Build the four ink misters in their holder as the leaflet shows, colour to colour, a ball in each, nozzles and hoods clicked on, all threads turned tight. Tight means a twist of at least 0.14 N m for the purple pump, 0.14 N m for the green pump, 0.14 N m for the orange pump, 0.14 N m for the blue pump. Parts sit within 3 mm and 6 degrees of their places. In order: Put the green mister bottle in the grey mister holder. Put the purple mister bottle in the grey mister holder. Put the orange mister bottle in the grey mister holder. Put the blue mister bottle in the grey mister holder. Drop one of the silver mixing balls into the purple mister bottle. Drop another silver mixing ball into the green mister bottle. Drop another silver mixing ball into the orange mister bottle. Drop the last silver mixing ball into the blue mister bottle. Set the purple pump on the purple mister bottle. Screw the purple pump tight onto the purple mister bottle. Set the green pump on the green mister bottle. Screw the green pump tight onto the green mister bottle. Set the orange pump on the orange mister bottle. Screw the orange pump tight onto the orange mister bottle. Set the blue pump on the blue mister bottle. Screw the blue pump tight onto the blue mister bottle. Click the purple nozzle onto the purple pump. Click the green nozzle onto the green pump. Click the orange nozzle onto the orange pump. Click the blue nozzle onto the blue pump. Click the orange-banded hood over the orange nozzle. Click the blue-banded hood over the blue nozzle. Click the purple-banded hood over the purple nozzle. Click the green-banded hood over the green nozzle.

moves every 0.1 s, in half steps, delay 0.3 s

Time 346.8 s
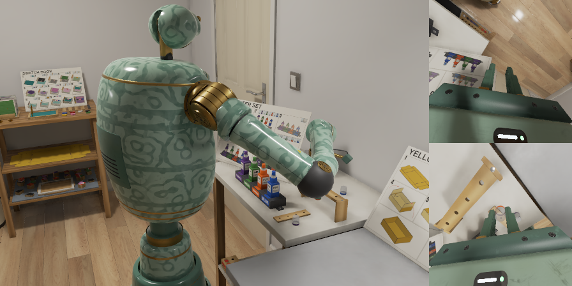C519 R575643546500600501484501401021e559599474 L481628682500600500432500573024e409567677

R433456584
R429466586e520488598
R429476586e512492601
R427484588e504492605
R431494586e492498600
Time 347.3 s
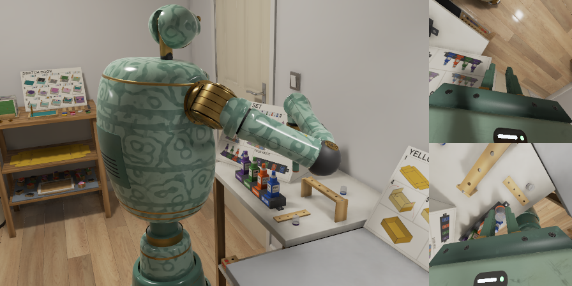C519 R558631567500600500484500401021e567594496 L481628682500600500432500573024e409567677

R435504581e482506594
R446514565e477514572
R466520542e479520545
R483518520
R495510506
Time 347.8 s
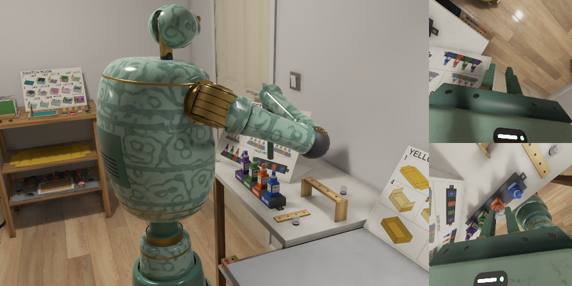C519 R542632588500600500484500401021e566593521 L481628682500600499432500573024e409567677

R497502500
hold
hold
hold
hold
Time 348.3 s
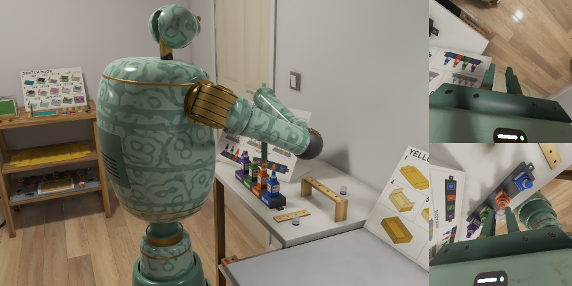C519 R541634590500600500484500401021e564596524 L481628682500600499432500573024e408567677

hold
R497512497
R497524495
R497530495
R495528496
R497518497
R498508499
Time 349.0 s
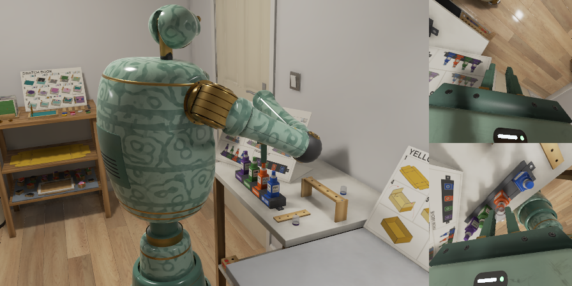C519 R540639589500600500484500401021e562599522 L481628682500600499432500573024e408567677

R500504500
hold
R498502499
R498504499
R501508498
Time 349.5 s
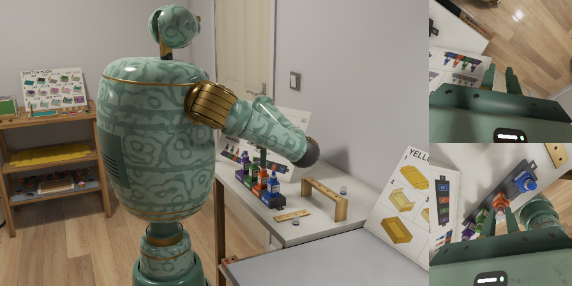C519 R540641589500600500484500401021e561601522 L481628682500600499432500573024e408567677

R501514498
R500516500
R498512499
R498514499
hold
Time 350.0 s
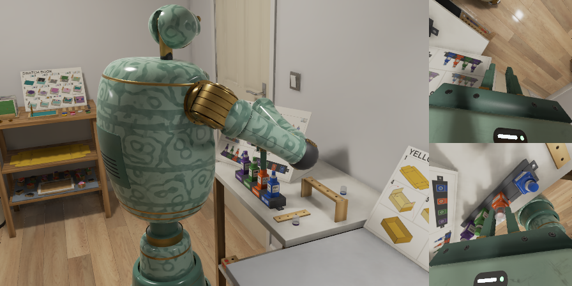C519 R540643589500600501484500401021e560603521 L481628682500600500432500573024e408567677

R500506500
R500500500
R498498499500500500500e497504500
hold
hold
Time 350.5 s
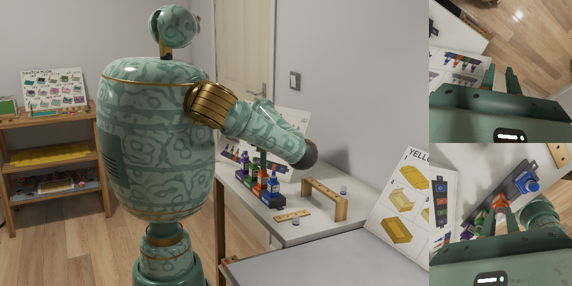C519 R540643589500600500484500401021e560603521 L481628682500600499432500573024e409568677

hold
R500500500500500500521
hold
hold
hold
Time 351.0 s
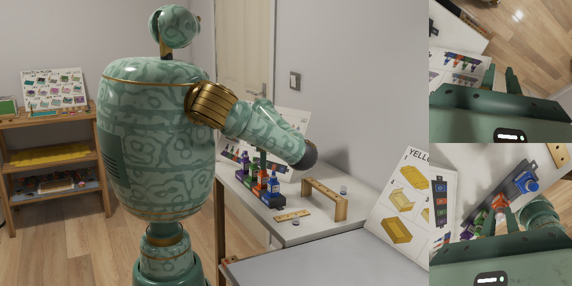C519 R540643589500600500484500401042e560603522 L481628682500600500432500573024e408567677

R498496499
R498488499
R500480500
R500470500
R503460500500504500500
R520450498502520504500
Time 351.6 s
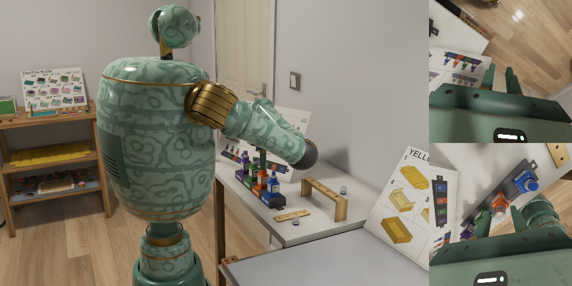C519 R539642589500600500484500401042e561602522 L481628682500600499432500573024e408567677

R539448496502538510500
R568460496504552511500e522470474
R592476498505560512500e514486467
R603494497505562512500e508498465
R606504497507562511500e504504467
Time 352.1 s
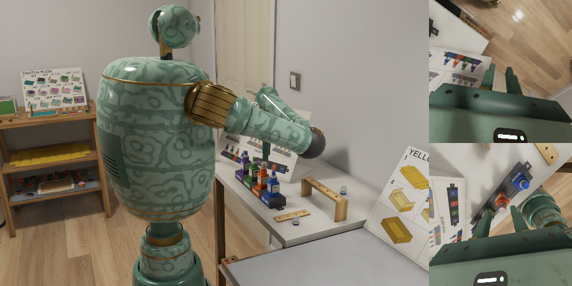C519 R546630588497600502465500406042e567592519 L481628682500600499432501573024e408567677

R605514496509562508500
R603520497511562506500
R605526499511564506500
R605532499512564505500
R604538500512564502500
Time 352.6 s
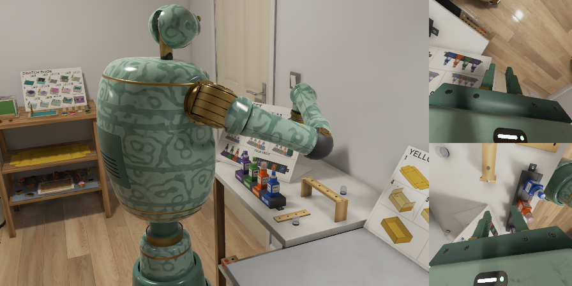C519 R576631588491599513416499445042e568593512 L481628682500600499432500573024e408567677

R601544501513564500500
R597552499513564500500
R592562498513562497500
R575566500511558496500
R554564501511550496500
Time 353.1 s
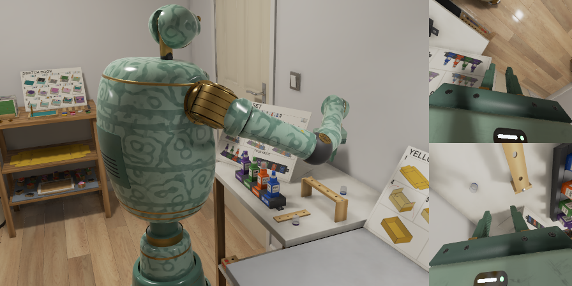C519 R601640587498597525400499496042e566596512 L481628682500600500432500573024e408567677

R530550499508536496500
R511534499504522495500
R502516501
R499506502
hold
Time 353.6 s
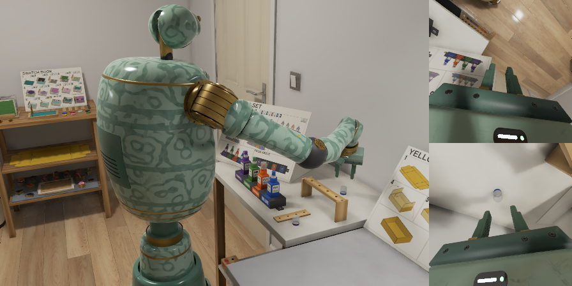C519 R616655587512594531408499538042e563600514 L481628682500600500432500573024e408567677

hold
hold
R497510497
R495520496
R497524495
R498522496
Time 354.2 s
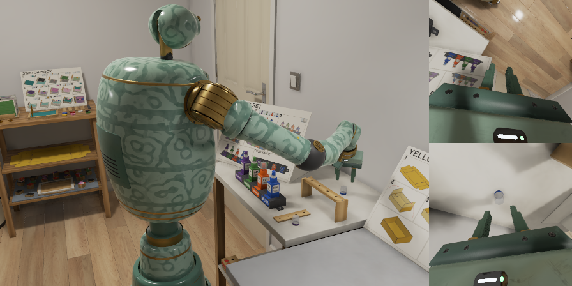C519 R616657587514594531409500540042e563601514 L481628682500600499432500573024e408567677

R498524499
R498524499
R498524499
R500522500
R500518500
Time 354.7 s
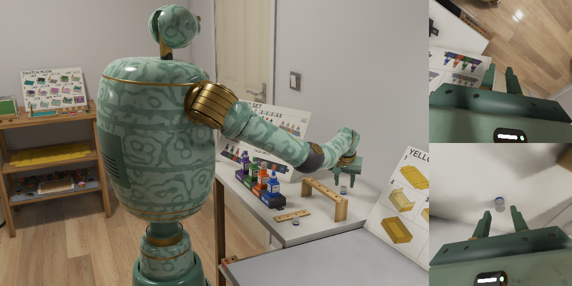C519 R616664586514594531409500540042e561603515 L481628682500600499432500573024e408567677

R500510500
hold
hold
hold
R498500499500502500460
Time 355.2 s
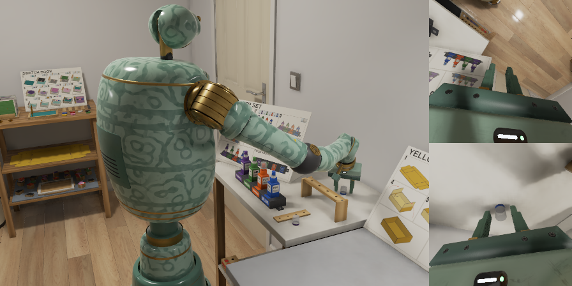C519 R616668586514594531408500540042e560604516 L481628682500600499432500573024e408567677

R498500499500502500460
R498500499500500500466
hold
R500492500
R500482500
R496458499500492500500
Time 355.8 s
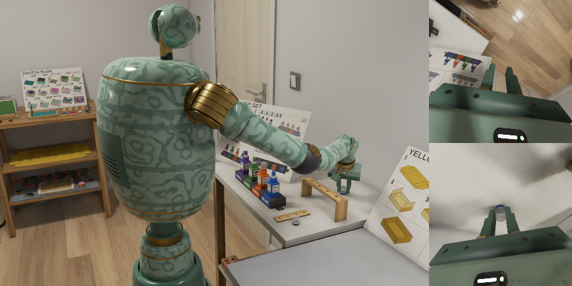C519 R616668586514594531409500541021e560604516 L481628682500600499432500573024e408567677

R485432496500478500500
R467414493500468500500
R445412488500464500500
R427418484500460500500
R414428481500458503500
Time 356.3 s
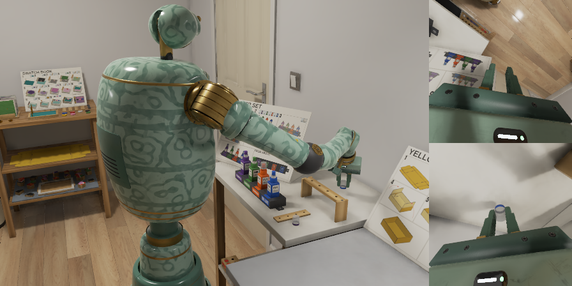C519 R613658586511594532405501531021e563602511 L481628682500600499432500573024e408567677

R403440479500458503500
R396450479499458502500
R394458477499458502500
R393464476499458502500
R390472476499460502500
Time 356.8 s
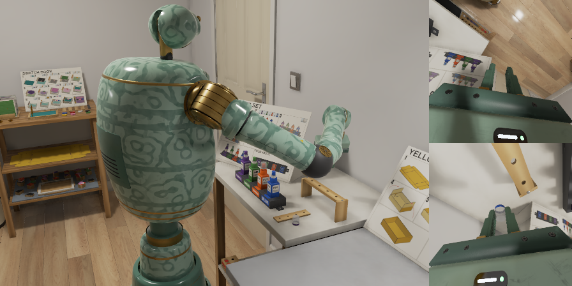C519 R592639582500594535400501496021e565599496 L481628682500600499432501573024e408567677

R387480476499458502500
R390488476499460502500
R397496477499462502500e493508489
R416508479499468502500e491516495
R443516487499478502500
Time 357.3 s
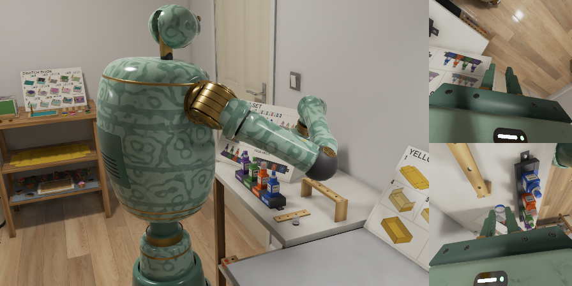C519 R560630575486594531410501457021e564597489 L481628682500600499432501573024e408567677

R471516494499486502500
R488508498
hold
hold
hold
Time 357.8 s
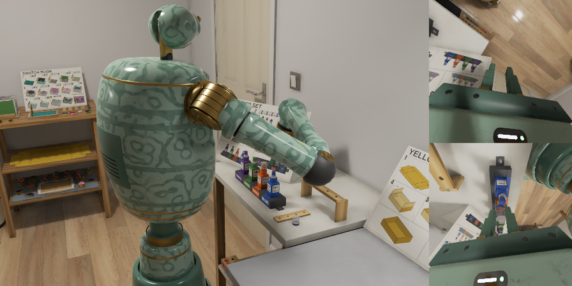C519 R547633573480594528419500441021e563600488 L481628682500600500432500573024e408568677

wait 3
R497512497
R494524495
R494528495
R495526496
R497520497502500501500
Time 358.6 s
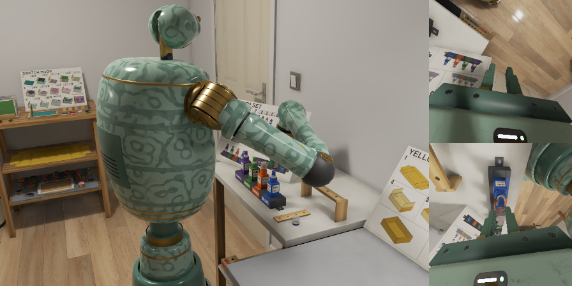C519 R546637572480594528419500441021e562602487 L481628682500600499432500573024e408568677

R498510499
R501504498
R500502500
R500502500
R500504500
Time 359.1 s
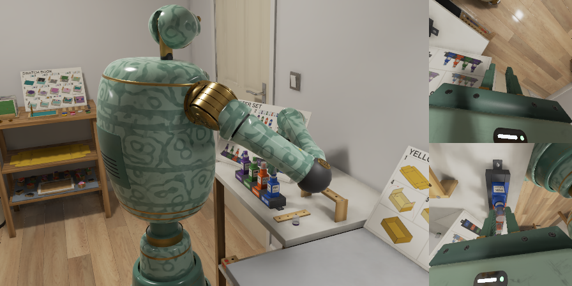C519 R546640572479594528419500441021e560604486 L481628682500600499432500573024e408568677

R498508499
R498512499
R500514500
R500514500
R500514500
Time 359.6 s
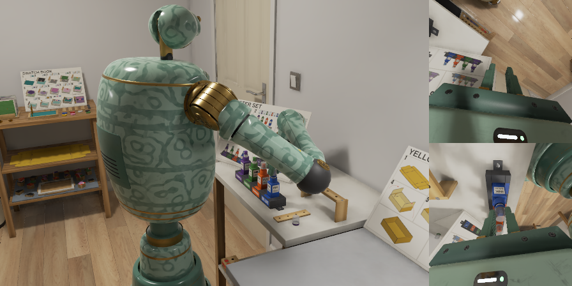C519 R546642572479594528419500441021e559605486 L481628682500600500432500573024e408568677

hold
R500508500
R500502500
R500500500
hold
hold
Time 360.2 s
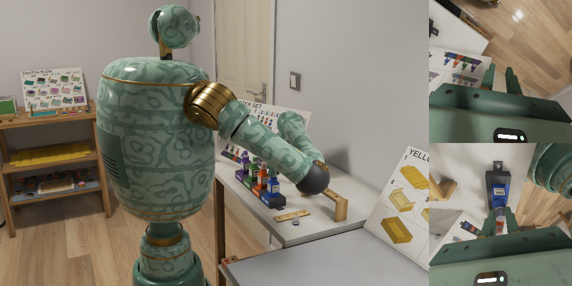C519 R546642572479594528419500441021e559605486 L481628682500600499432500573024e408568677

R500500500500500500521
hold
hold
hold
R498492499
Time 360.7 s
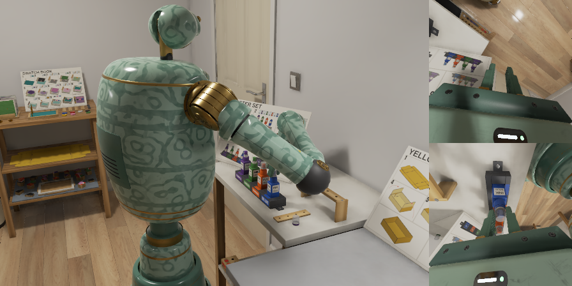C519 R546643572479594528419499441042e559605486 L481628682500600500432500573024e408568677

R498480499
R498470499
R498466499
R502468491498500499500
R509478476495500496500e506484487
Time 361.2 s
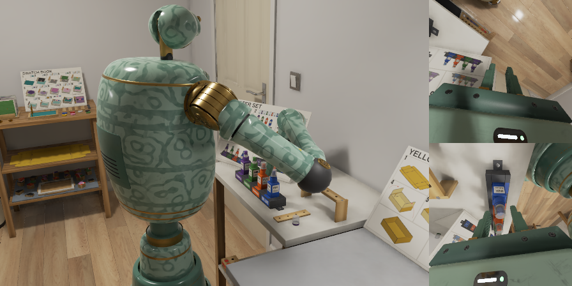C519 R546638572479594528419500441042e560603486 L481628682500600500432500573024e408568677

R520494454491500492500
R529508431488500490500
R535522414485500490500
R537534408483500489500
R536544413482500488500
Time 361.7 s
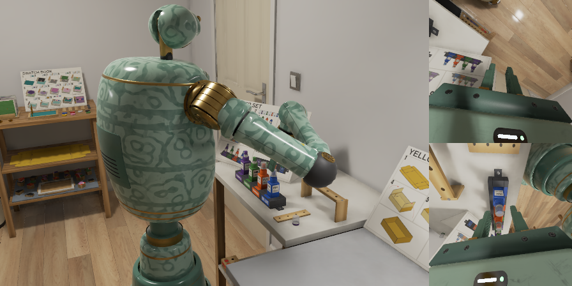C519 R551636560485597521419500441042e562597480 L481628682500600499432501573024e408567677

R535556414482500485500
R530562429483500486500
R523566447483502489500
R515558466486502491500
R506540484492500494500e487522503
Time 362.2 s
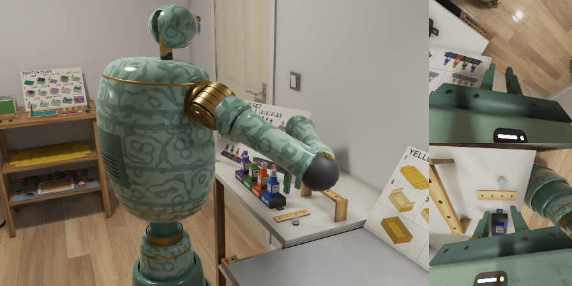C519 R559648540495600507419500441042e557592464 L481628682500600499432501573024e408567677

R502522494495500496500
R500508497
hold
hold
hold
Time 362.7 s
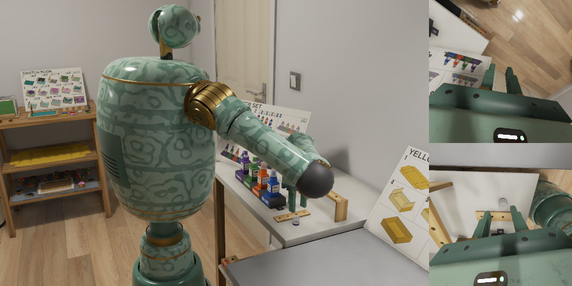C519 R561657535499600500419500441042e554596464 L481628682500600500432500573024e408567677

hold
R494518495
R491536492
R492536494
R497526497
R498522499
R500522500
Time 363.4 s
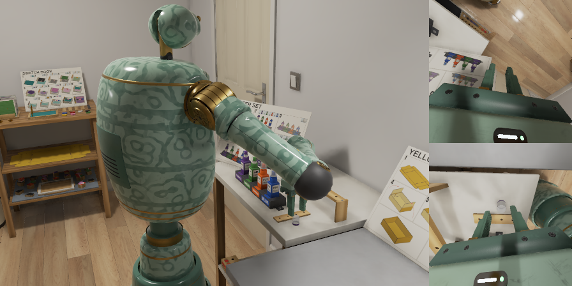C519 R559663534499600500419500441042e552598463 L481628682500600499432500573024e408567677

R500516500
R500510500
R500506500
R498502499
hold
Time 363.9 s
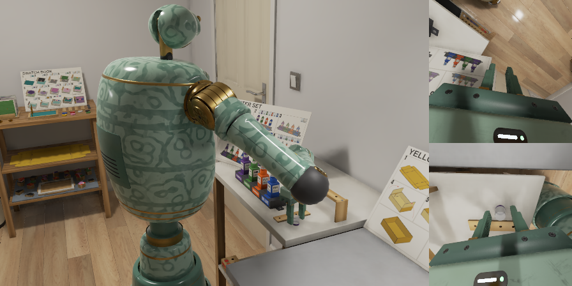C519 R559668534499600500419500441042e551600464 L481628682500600499432500573024e408567677

hold
R500498500500500497460
R500500500498500499460
R500500500500500500463
hold
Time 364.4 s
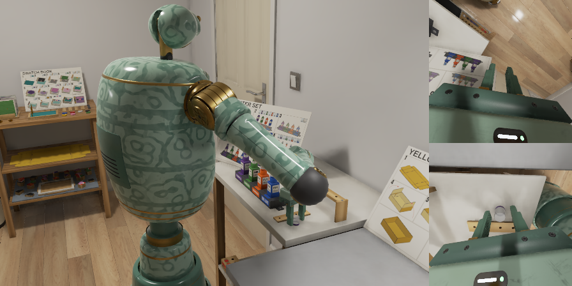C519 R559668534500600500419500441037e551600463 L481628682500600500432500573024e408567677

R500496500
R498488499
R500472500
R501444508500506500500
R505422519500514500500
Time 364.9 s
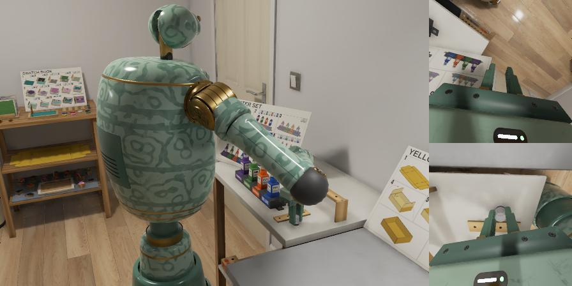C519 R559667534500600500419500441021e551600463 L481628682500600499432500573024e408567677

R508410540500520500500
R510414560500520503500
R510422579499520502500
R506434590499520502500
R501444599500522500500
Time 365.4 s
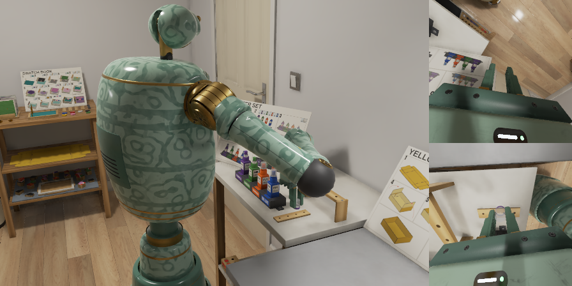C519 R561650540501600501413501451021e559595470 L481628682500600500432500573024e408567677

R494452604502522501500
R486458605503520500500e522486612
R479464607501520498500e512486611
R472472606500520500500e502484611
R464476606502522501500e495480610
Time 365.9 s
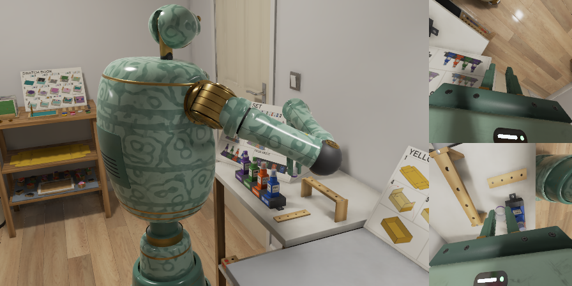C519 R562635565500600500405499469021e569592498 L481628682500600500432500573024e409567677

R457480602503522500500e486482605
R451484600503520500500e477484603
R444490596503520500500e468486598
R436494593503522500500e461488595
R429498586503522500500e453492588
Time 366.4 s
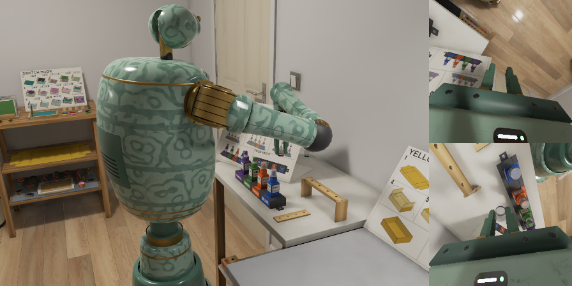C519 R554629594500600499401500488021e567586527 L481628682500600500432500573024e409567677

R425504581502520501500e447496583
R424514572502518501500
R430524559503518500500
R451526537503514500500
R472526518502508501500
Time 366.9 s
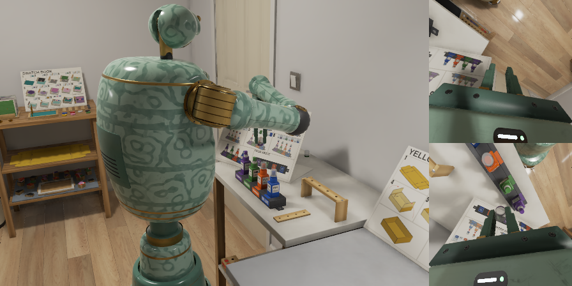C519 R534629619500600499400500509021e554584551 L481628682500600500432500573024e409567677

R489518507
hold
hold
hold
hold
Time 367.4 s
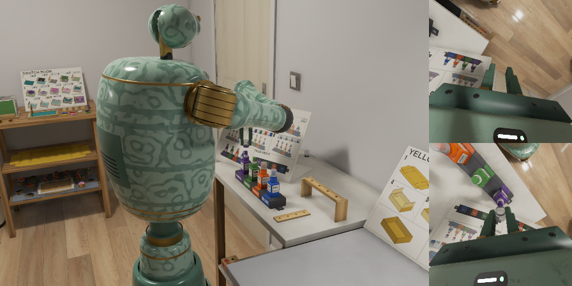C519 R527634625500600500401500516021e548586557 L481628682500600499432500573024e409567677

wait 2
R498512496
R498524493
R498530493501500498500
R499526494
R500518497
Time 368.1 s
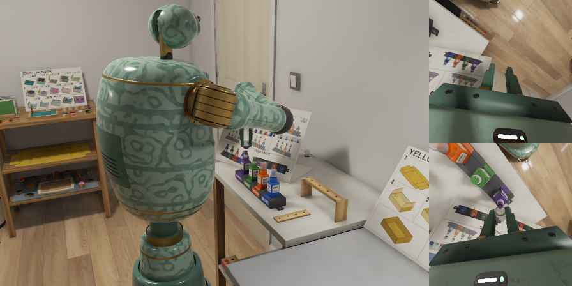C519 R527637624500600500401500515021e548587556 L481628682500600499432500573024e408567677

R498510499
R498504499
R500502500
R500502500
R498504499
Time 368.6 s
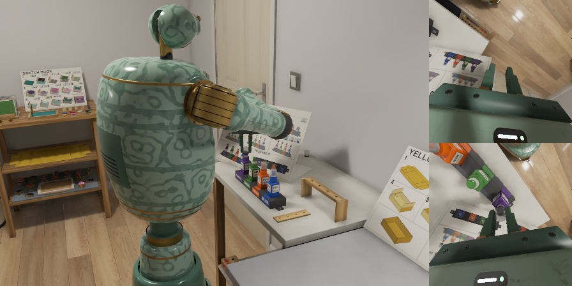C519 R527641624501600500401501515021e547590555 L481628682500600499432500573024e408567677

R498508499
R501514498
R500516500
R500512500
R500510500
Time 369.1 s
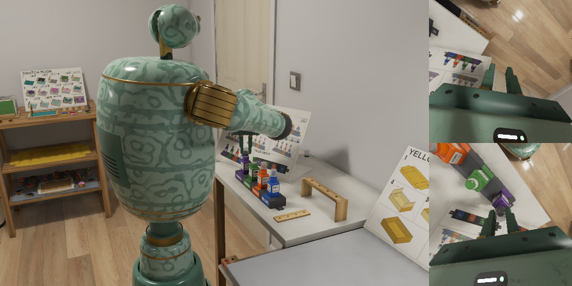C519 R527643624501600500401501515021e547591555 L481628682500600499432500573024e408567677

R501510498
R501504498
R501500498
R500498500
hold
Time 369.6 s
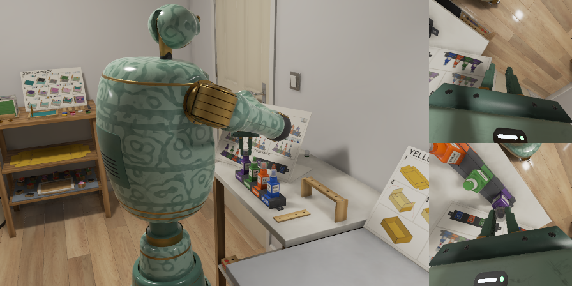C519 R527643624501600500401501515021e547592555 L481628682500600499432500573024e409567677

hold
R500498500500500500512
hold
hold
hold
